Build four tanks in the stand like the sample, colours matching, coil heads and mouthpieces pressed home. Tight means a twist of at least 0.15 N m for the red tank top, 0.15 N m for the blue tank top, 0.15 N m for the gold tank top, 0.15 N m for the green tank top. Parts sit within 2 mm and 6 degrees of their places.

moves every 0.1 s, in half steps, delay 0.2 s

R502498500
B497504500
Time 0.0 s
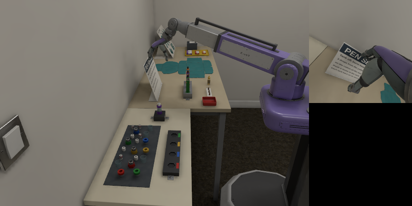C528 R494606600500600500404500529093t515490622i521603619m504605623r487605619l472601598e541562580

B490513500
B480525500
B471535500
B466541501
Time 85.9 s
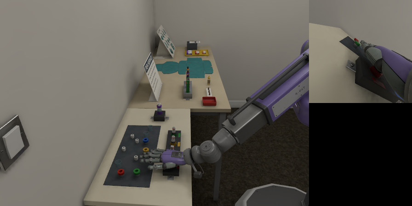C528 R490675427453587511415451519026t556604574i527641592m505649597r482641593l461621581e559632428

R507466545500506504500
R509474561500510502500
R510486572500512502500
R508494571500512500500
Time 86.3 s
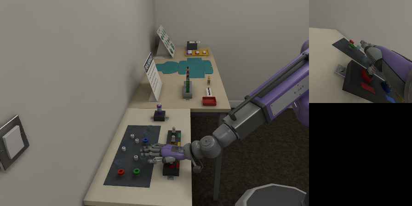C528 R490670431451586512416450520026t556604574i527641592m505649597r482641593l461621581e560628431

R508498555500508500500
R506500537500506500500
R504506519
R501514506
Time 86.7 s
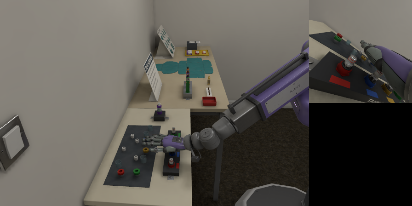C528 R492668445452586515418449527026t556604574i527641592m505649597r482641593l461621581e561627440

R500516500
R500512500
R502510502
R502508502
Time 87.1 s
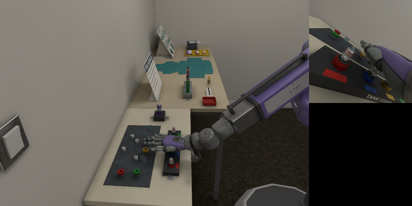C528 R492671446452586516418449527026t556604574i527641592m505649597r482641593l461621581e561629440

R500510500
R500510498
R500510498
R500512500
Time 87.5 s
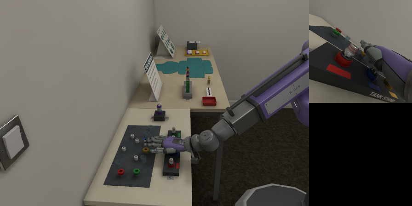C528 R492672446452586516418449528026t556604574i527641592m505649597r482641593l461621581e561630440

R500514500
R500516500
R500516502
R498518502
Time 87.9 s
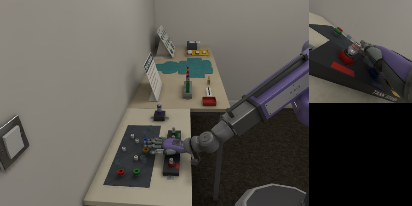C528 R492674445453587516418450527026t556604574i527641592m505649597r482641593l461621581e560632439

R498518502
hold
hold
hold
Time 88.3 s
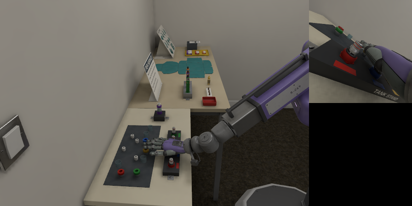C528 R492674445454587516417451527026t556604574i527641592m505649597r482641593l461621581e560631439

R498520504
R498522504
R496520502
hold
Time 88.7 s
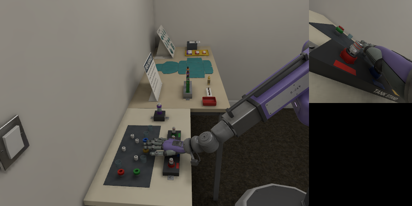C528 R492675445455588516417452527026t556604574i527641592m505649597r482641593l461621581e560632439

hold
R496500502
R498484502
R499472510503502506500
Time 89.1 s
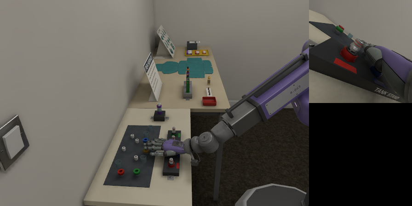C528 R492675445454588515417452528026t556604574i527641592m505649597r482641593l461621581e560632440

R502466522502504504500
R505468545502508504500
R509474561500510502500
R512484572500512502500
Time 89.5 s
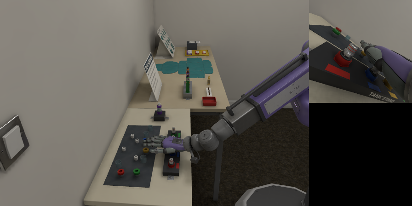C528 R492671447453587516418450528026t556604574i527641592m505649597r482641593l461621581e561629441

R512492572500512500500
R508498555502510500500
R504500537
R502506518500504500500
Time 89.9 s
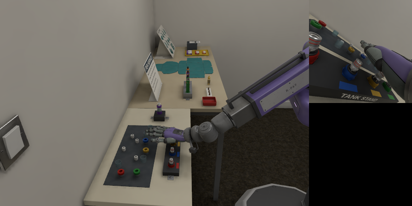C528 R494668462454586520421450535026t556604574i527641592m505649597r482641593l461621581e563626450

R503514508
R502516502
R502512500
R502510500
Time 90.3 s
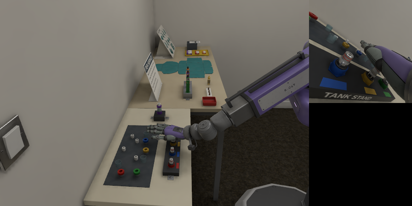C528 R495669465454586521422450536026t556604574i527641592m505649597r482641593l461621581e562627451

R502510500
R500510500
R498510500
R498510500
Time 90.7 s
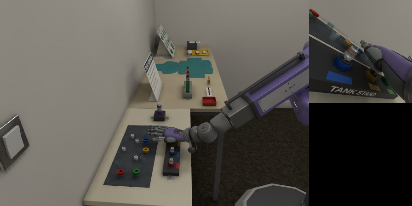C528 R495672465454586521422449536026t556604574i527641592m505649597r482641593l461621581e562630451

R500512500
R500512500
R498514502
R498516502
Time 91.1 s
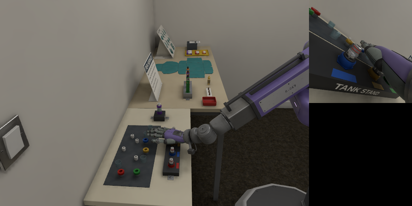C528 R495673464455587521422450536026t556604574i527641592m505649597r482641593l461621581e562631451

R498518502
R498520502
R498522504
R498518502
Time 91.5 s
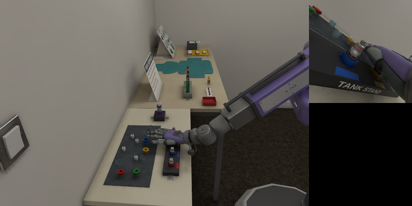C528 R495675464456587521421451537026t556604574i527641592m505649597r482641593l461621581e561632450

hold
hold
hold
R496500502
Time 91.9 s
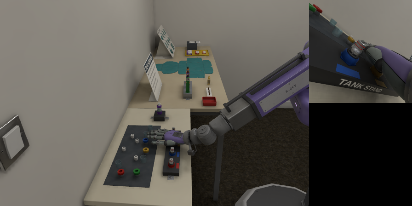C528 R495676464457588521420452537026t556604574i527641592m505649597r482641593l461621581e561632451

R496484504
R497470512503502508500
R502464522501504506500
R507466543502508504500
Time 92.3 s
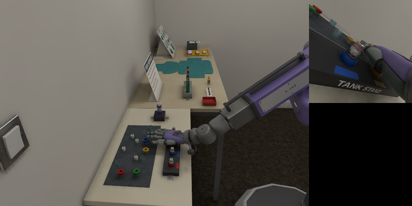C528 R494674464456587521421451537026t556604574i527641592m505649597r482641593l461621581e561630451

R509474561500510502500
R508484573500512502500
R508494571500512500500
R508498555502510500500
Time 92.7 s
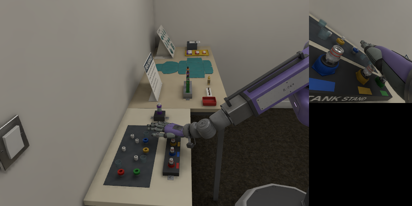C528 R495668473455586523424450541026t556604574i527641592m505649597r482641593l461621581e563626457

R506500537
R504506519500504500500
R501514506
R502516500
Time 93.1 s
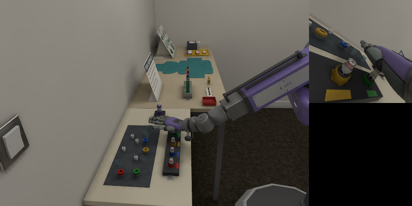C528 R497668483457586526426449544026t556604574i527641592m505649597r482641593l461621581e563626462

R502512500
R502510502
R502510502
R502510500
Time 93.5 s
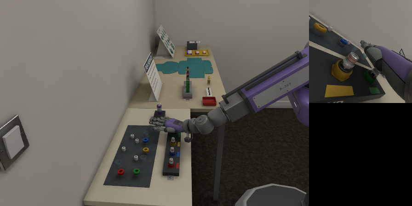C528 R497671483457586526426449545026t556604574i527641592m505649597r482641593l461621581e562629462

R502510498
R500510498
R500510500
R500512502
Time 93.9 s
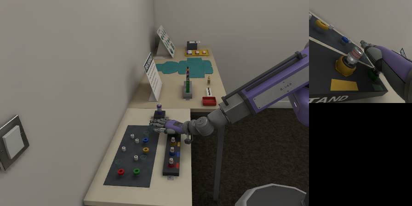C528 R497673483457586526426450545026t556604574i527641592m505649597r482641593l461621581e562631462

R500514502
R500516502
R500516502
R498520502
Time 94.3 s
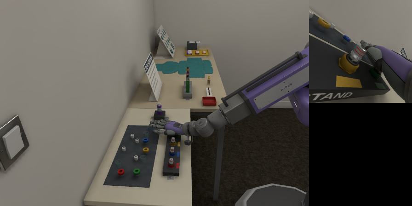C528 R497674483458587526426450545026t556604574i527641592m505649597r482641593l461621581e562631462

R498518502
R498518502502500504500
hold
hold
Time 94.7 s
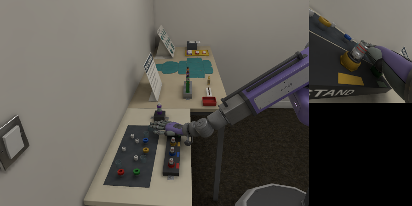C528 R497675483458587526426451545026t556604574i527641592m505649597r482641593l461621581e562632462

hold
R496500502
R496484502
R498472500502500504500
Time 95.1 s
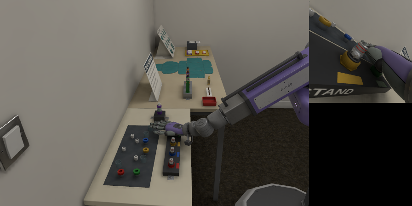C528 R497675483459588525425452545026t556604574i527641592m505649597r482641593l461621581e562631462

R502462498498500498500
R510446497492500485500
R515432496485502474500
R519422492481500470500
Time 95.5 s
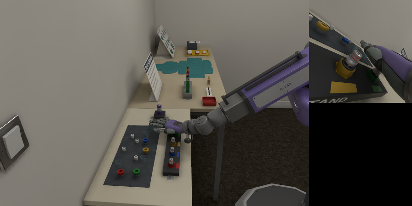C528 R497671483459588525425452546026t556604574i527641592m505649597r482641593l461621581e562628462

R519422490480500466500
R521430488478500465500
R521442488478500465500
R519462488481498470500
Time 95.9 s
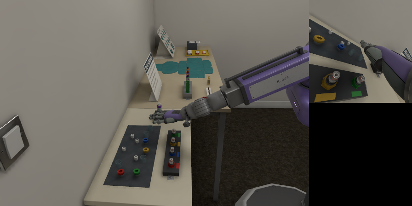C528 R501658481477596515418473551026t556604574i527641592m505649597r482641593l461621581e561608464

R515478492485498474500
R511490495
hold
hold
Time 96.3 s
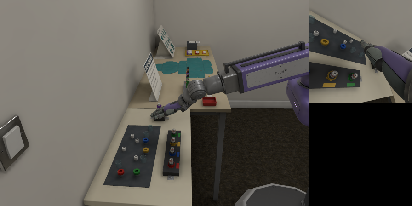C528 R505649478499600501415499552026t556604574i527641592m505649597r482641593l461621581e556594466

hold
Ri500499501
Rt510493504i500495506m500498503r500499501
Rt522468520i499484516m500488512r500484514l500494507
Rt514439537i498472522m501472521r503434524l504465521
Rt481417544i498471520m502465521r507406502l514430512
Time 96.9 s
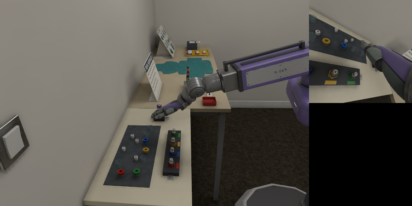C528 R506649477500600500415499552028t561600577i527638595m505648598r483640594l461620581e556594466

Rt441417530i498479512m501468514r508414474l519424486
Rt448444513i499489505l512447472
Rt466471499l510478476
Rt488488497r500495489l506496489
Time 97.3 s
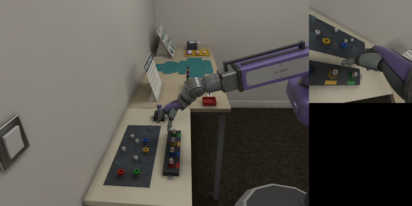C528 R506649477500600500415499552084t538509626i524607618m506610622r490541596l472543589e556594466

Rt494496498i500498501m500497500r500497492l503499495
R498498504t497502498i500495501m500494500
R493498507t498507499i500492502m500491500
R487498513t500510499i500491502m500490500
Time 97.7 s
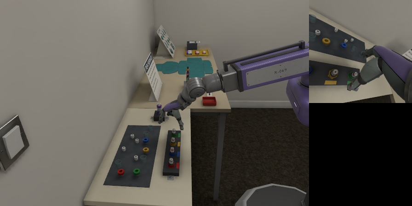C528 R506649478500600500415499552093t517491623i524604619m506605623r491532580l481533572e556594466

R480500520t500511500i500493502m500490500
R471498525t500511500i500492502m500489500
R465498528t500511500i500491501m500489500
R462498530500500500500t500509500i500489501m500489500
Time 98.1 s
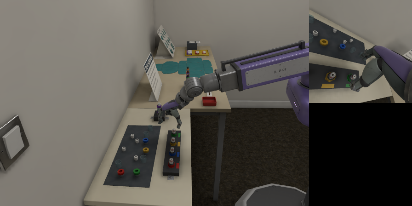C528 R503649480500600500415500552077t515502622i524594622m506593623r491532579l482532571e553594468

R462498532t500507500i500489500m500489500
R462498532t500505500i500494500m500495500
R462498532t500505500i500495500m500495500
R464498532i500499500m501500500
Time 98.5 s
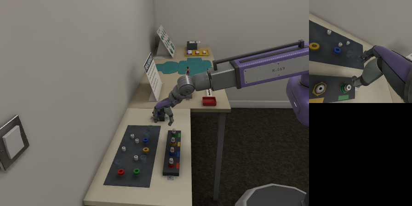C528 R495649486500600500415500552050t515514622i524580623m506578623r491532579l482532571e544594474

R464498532t500499500i500496500m500496500r500499498l501500499
R464502530t500497500i500499500m500499500r500500499l501500500
R464508530t499500500i500498500
R469524527t500501500
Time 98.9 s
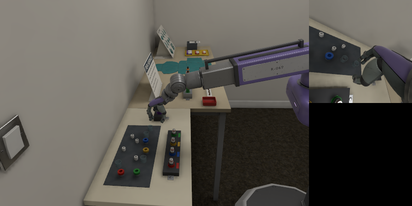C528 R488649491500600500415500552044t515518622i524577623m506576623r491531578l482532570e538594478

R473538523t500508499i500496500m500496499r500499498l501500499
R482540516t500501500i500499500m501500500r500499500l500500501
R489532511t500502500m501500500
R497518506m500502500
